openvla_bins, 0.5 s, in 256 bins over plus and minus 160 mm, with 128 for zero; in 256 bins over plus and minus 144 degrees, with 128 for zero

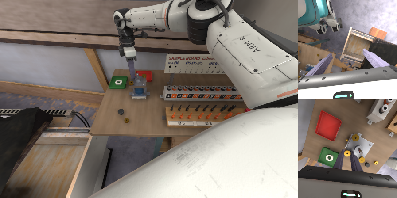R -96 -144 583, 0 64 77, 29 73 -61, 24. L -384 86 116, 0 64 77, -89 34 -29, 128. Base. Head -26 50. Camera 489, 0 -64 -77

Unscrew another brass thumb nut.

128 128 127 128 95 89 0 128 128 128 128 128 128 255 128 128 128 128 128
